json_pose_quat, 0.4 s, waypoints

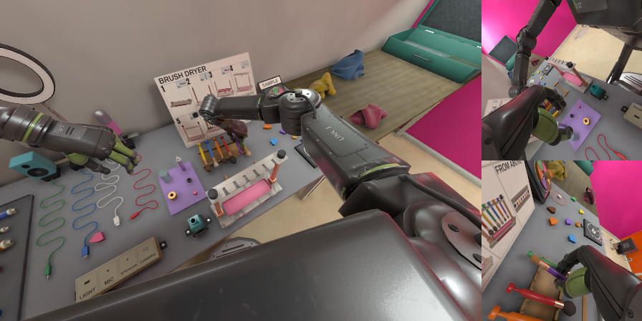R 563 -128 66, -1 8 -100, 2 -100 -8, 7, tips 15 36 124, 24 58 125, 6 59 125, -10 41 57, -21 40 52. L 369 221 282, 0 -1 -100, 10 99 -1, 42, tips 15 -18 124, 24 -75 125, 6 -76 126, -10 -40 66, -22 -39 59. Base. Head -16 56. Camera 92 -17 625, 53 -15 -83, -27 -96 0
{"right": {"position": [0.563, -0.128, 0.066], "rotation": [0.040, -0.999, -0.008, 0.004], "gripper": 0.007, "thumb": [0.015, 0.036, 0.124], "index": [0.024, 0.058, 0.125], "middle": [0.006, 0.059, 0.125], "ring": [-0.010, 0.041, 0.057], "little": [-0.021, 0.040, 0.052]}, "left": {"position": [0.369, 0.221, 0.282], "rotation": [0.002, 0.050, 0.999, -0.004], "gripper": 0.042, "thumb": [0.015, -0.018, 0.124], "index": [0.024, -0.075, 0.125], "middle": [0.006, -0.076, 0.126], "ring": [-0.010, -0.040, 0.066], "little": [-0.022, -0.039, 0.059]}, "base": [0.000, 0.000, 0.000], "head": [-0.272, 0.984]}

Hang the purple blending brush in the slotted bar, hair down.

{"right": {"position": [0.554, -0.136, 0.073], "rotation": [0.163, -0.982, 0.089, 0.022], "gripper": 0.000, "thumb": [0.016, 0.047, 0.120], "index": [0.023, 0.053, 0.124], "middle": [0.006, 0.053, 0.123], "little": [-0.021, 0.041, 0.052]}, "left": {"rotation": [0.003, 0.049, 0.999, -0.004], "middle": [0.006, -0.076, 0.125], "ring": [-0.010, -0.040, 0.065], "little": [-0.021, -0.039, 0.059]}}
